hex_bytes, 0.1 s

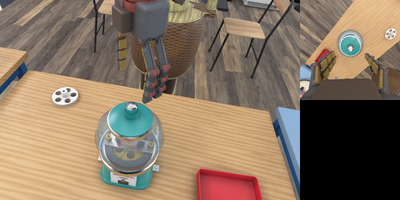R -1 309 352, 0 100 0, -61 0 80, 103. Base. Camera 1422, 7 73 68, 100 -9 0

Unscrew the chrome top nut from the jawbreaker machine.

80D80383F7F87F3A80851800800800
